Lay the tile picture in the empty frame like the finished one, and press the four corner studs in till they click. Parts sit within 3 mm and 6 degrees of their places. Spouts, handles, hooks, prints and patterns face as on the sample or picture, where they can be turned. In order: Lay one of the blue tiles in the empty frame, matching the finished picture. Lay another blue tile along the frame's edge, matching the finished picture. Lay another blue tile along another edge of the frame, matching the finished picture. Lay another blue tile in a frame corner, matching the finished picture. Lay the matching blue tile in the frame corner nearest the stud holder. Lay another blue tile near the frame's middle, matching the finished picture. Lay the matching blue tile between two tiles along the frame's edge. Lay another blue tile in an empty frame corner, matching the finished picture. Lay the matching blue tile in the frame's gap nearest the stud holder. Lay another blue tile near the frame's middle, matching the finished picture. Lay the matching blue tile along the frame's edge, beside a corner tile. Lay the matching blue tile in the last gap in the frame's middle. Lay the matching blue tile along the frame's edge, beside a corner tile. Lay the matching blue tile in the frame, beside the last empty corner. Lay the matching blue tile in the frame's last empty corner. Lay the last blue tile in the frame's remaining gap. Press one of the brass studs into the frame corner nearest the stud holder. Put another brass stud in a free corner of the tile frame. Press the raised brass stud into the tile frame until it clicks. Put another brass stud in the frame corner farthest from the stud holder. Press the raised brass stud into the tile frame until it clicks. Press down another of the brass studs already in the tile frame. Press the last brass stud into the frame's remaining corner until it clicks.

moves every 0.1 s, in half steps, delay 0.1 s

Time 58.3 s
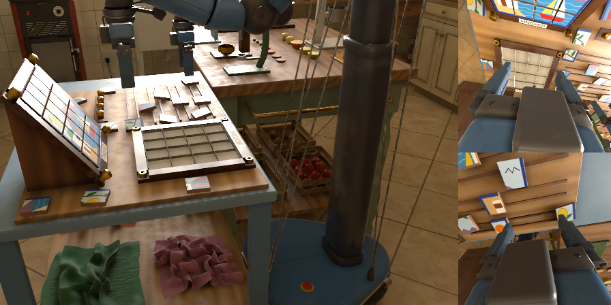C527 R467604602500600500476500597094e543560623 L443576495500600500476500597094e518542509

hold
B500502500
B499506498
B498511496
B497517495
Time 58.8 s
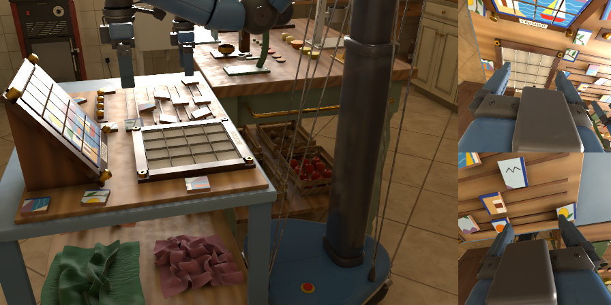C527 R467604602500600500477500597094e543560622 L443576495500600500477500597094e518542508

B497522494
B496528492
R501498496 B496533491
B495537489
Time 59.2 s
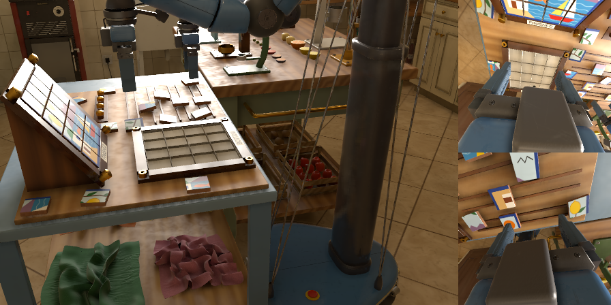C527 R472604594500600500479500598094e547560614 L445576487500600500479500598094e520542501

B494540488
B494544487
B494548486
B493551485
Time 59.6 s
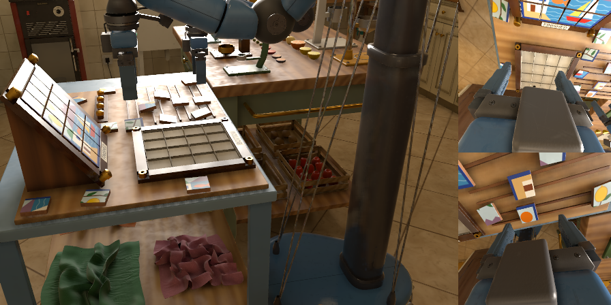C527 R480604578500600500483500599094e557560593 L449576473500600500483500599094e525542481

B492554484
B493555484
B493557484
B492557483
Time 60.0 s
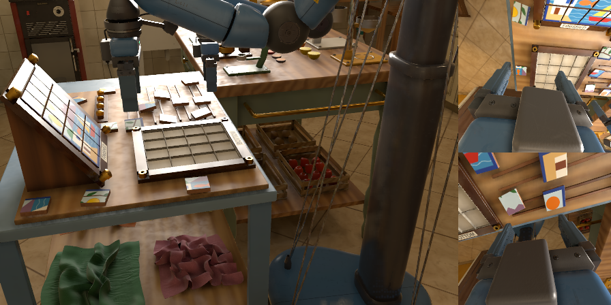C527 R488604562500600500487500599094e565560577 L453576458500600500487500599094e528542467

B492557483
B492557483
B493557484
B493556484
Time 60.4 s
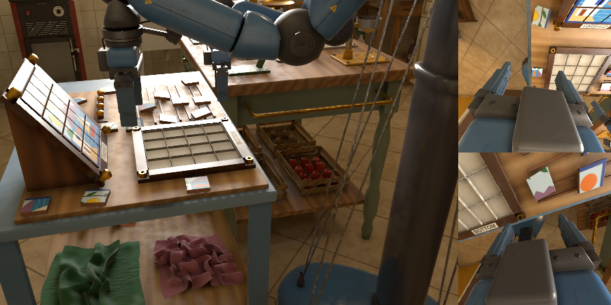C527 R497604543500600500493500600094e574560553 L456576441500600500493500600094e532542445

B493554484
B493551485
B493548486
B494544487
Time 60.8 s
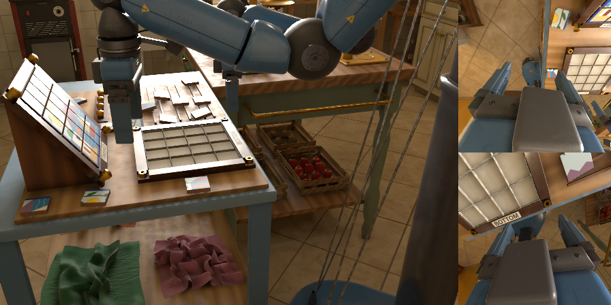C527 R504604522500600500498500600094e583560526 L458576423500600500498500600094e534542420

B494540488
B495536489
B495533491
B496528492
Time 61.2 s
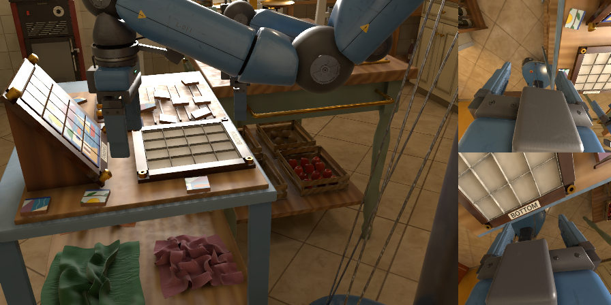C527 R508604511500600500501500600094e586560514 L459576413500600500501500600094e535542410

B497522493
B498517495
B498512497
B499506498
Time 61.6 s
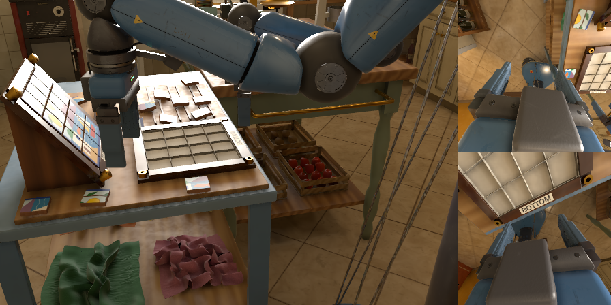C527 R511604503500600500503500600094e589560504 L459576406500600500503500600094e535542401

B501502495
B503505484
B507511467
B511516452
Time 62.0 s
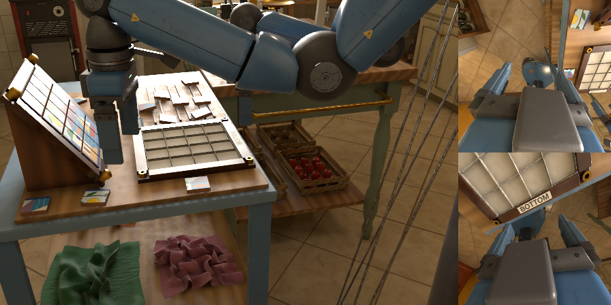C527 R512604505500600500506500600094e590560502 L457576410500600500506500600094e534542400

B513519441
B514521436
B514521436
B513519442
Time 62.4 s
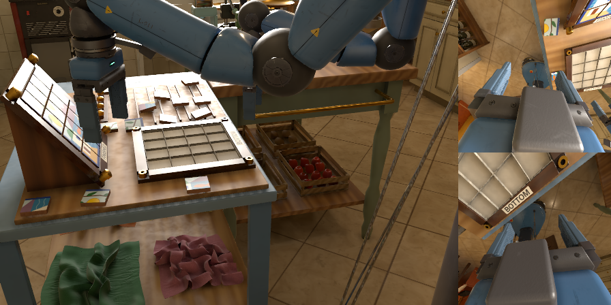C527 R518604515500600500527500596094e594560496 L445577433500600500527500596094e517542409

B511515452
B507510466
B503504483
hold
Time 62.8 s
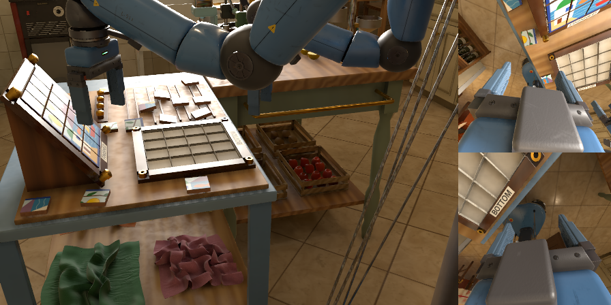C527 R522604520500600500537500593094e596560493 L440577447500600500537500593094e510542414

hold
hold
hold
hold
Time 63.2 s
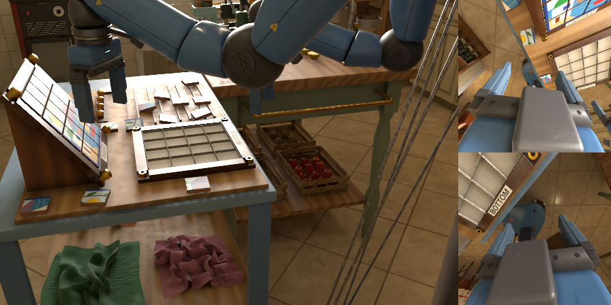C527 R523604520500600500537500593094e596560493 L441576447500600500537500593094e510542415

L502502500500498500462
L509504502500496500500
L526514505500490500500
L543532507500482500500
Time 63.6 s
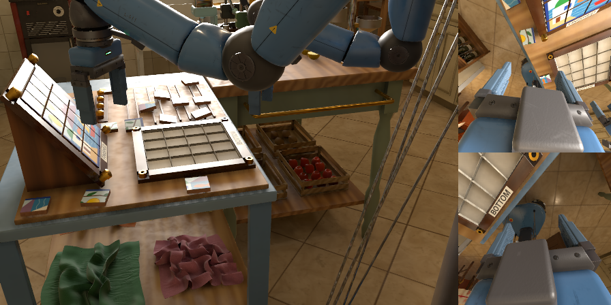C527 R522604520500600500537500593094e596560493 L443578447500600500533500594079e513543414

L555568508500478500500
L564602510500476500500
L568620509500476500500
L568622509500476500500
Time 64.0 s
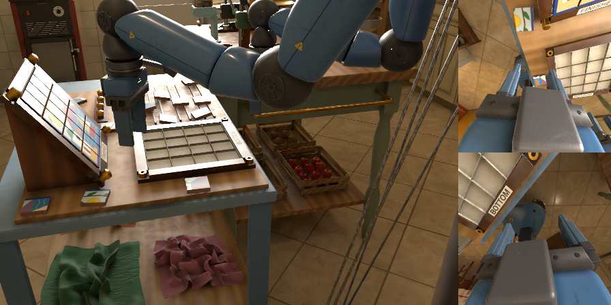C527 R523604520500600500537500593094e596560493 L457598449500600500516500599056e526551411

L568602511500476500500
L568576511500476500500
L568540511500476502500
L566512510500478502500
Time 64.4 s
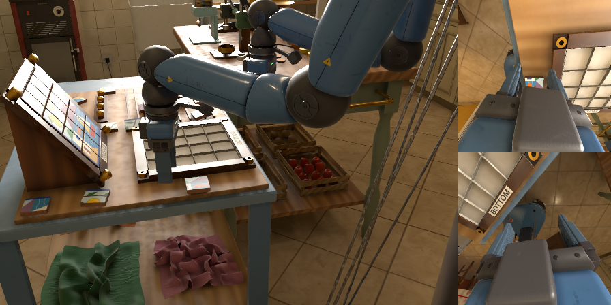C527 R522604520500600500537500593094e596560493 L472616452500600499497501600056e538556407

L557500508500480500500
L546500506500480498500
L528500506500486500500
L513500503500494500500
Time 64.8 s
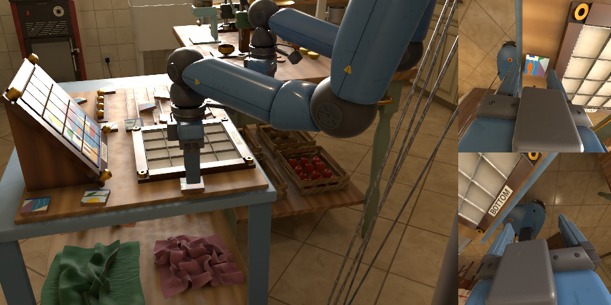C527 R523604520500600500537500593094e596560493 L482616453499600499483501599056e545558404

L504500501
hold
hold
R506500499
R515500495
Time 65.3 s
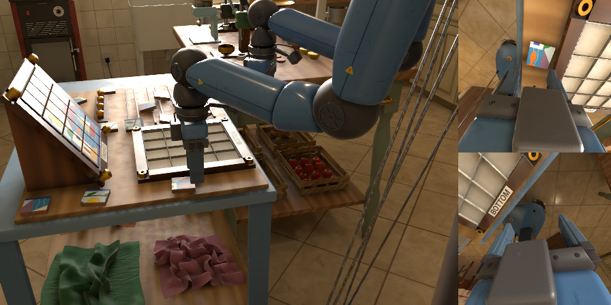C527 R523604520500600500537500593094e596560493 L483616454500600499482501598056e545558404

R538502487 L500500500500508500500
R561506480 L498500500500520500500
R584514473 L494498499500548500500
R597522468 L490498500502576500500
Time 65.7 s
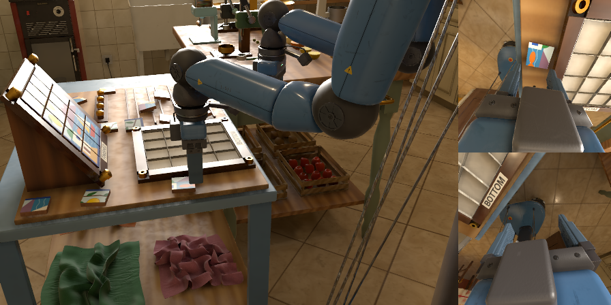C527 R532605517500600500537500593094e609560488 L482616454500600499495501600056e544558404

R603528467 L486500501502592500500
R605530466 L484500500500602500500
R603528467 L482500500500606500500
R599524468 L482502500500606500500
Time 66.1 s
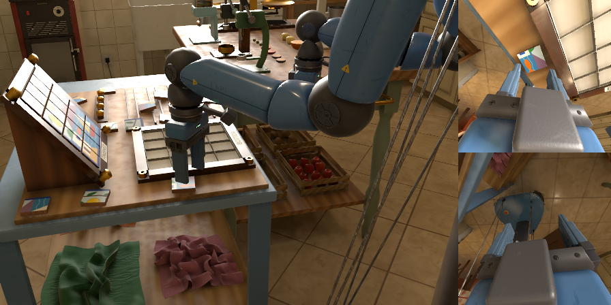C527 R553610510500600500537500593094e627556481 L479616454500600500554500584056e543557405

R588518472 L484502502500600500500
R571510478 L488500501500586500500
R544504486 L492500500500558500500
R521500493 L496500499500532500500
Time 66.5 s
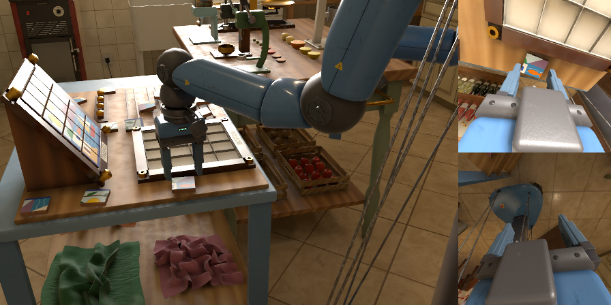C527 R573614504500600500537500593094e646545470 L476616454500600500598500521056e540557406

R507500496 L498500500500514500500
hold
hold
hold
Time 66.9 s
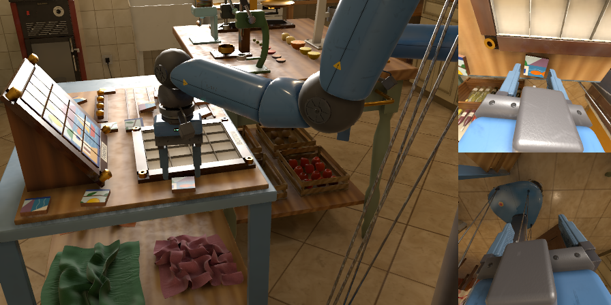C527 R575615503500600500537500593094e647544470 L475616454500600500599500511056e540557406

hold
hold
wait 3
L502508502
L504516501498500500500
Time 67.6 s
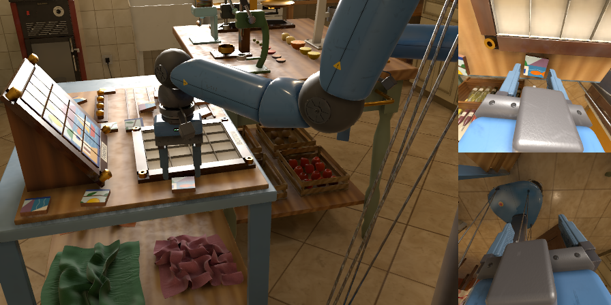C527 R575615503500600500537500593094e647544470 L475617454500600500599500511056e540557406

L504520499
L502520500
L500516500
L498510500
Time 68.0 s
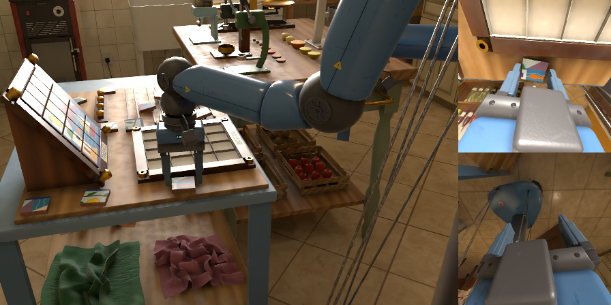C527 R575614503500600500537500593094e647544470 L476621454500600499599500511056e540557407

hold
L500500500
hold
hold
L500500500500500500490
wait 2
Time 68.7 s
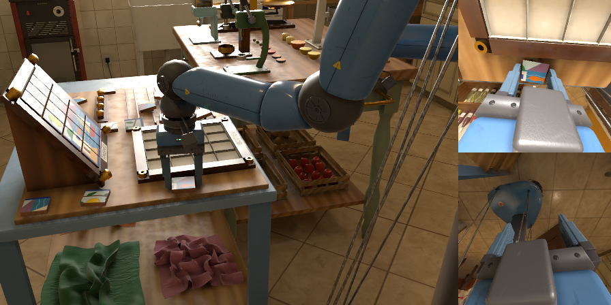C527 R575615503500600500537500593094e647544470 L476622454500600499599500511056e540556407

hold
hold
hold
L500494500
L500486500
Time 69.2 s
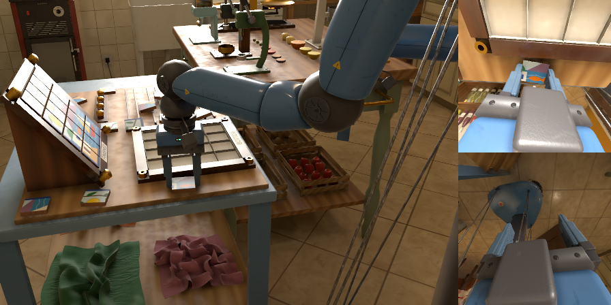C527 R575615503500600500537500593094e647544470 L476622454500600499599500511049e540556407

L502476502500496500500
L503466505500490500500
L504464520500472500500
L506470538500448500500
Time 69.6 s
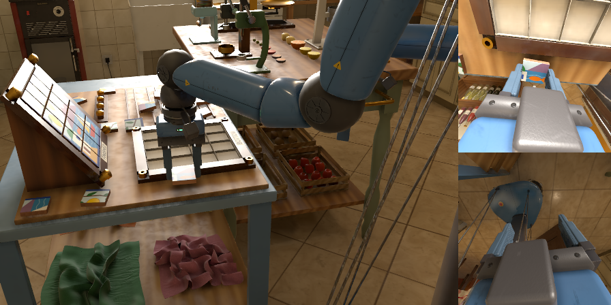C527 R575614503500600500537500593094e647544470 L476615456500600500598500522049e540556407

L510482553500430500500
L513494567502418500500
L513498575502412500500
L514498579500412500500
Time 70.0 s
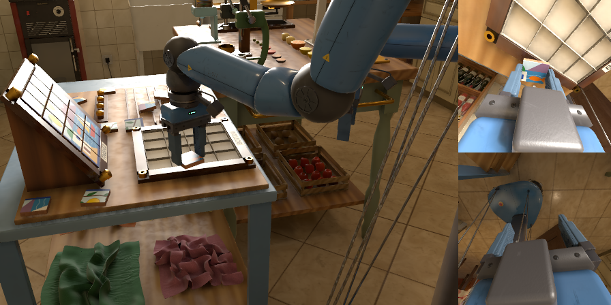C527 R575615503500600500537500593094e647544470 L479613470500600500568500573049e536554415

L515500579500412500500
L515502577502410500500
L513504569502414500500
L511504559502422500500
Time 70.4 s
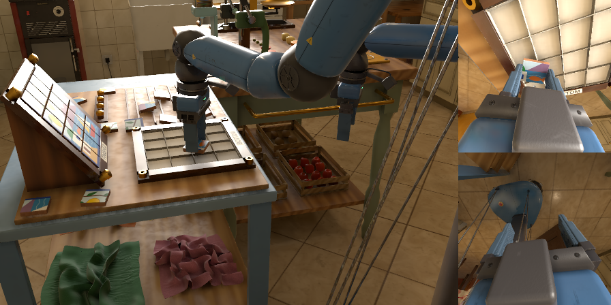C527 R575615503500600500537500593094e647544470 L482613485500600500516500599049e533550423

L508504543502440500500
L505504523500464500500
L502504510500482500500
L500500502
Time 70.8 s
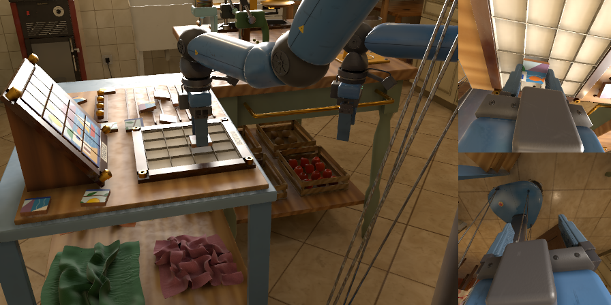C527 R575615503500600500537500593094e647544470 L483614493500600500478500598049e531546430

hold
hold
hold
L500508500500500502500
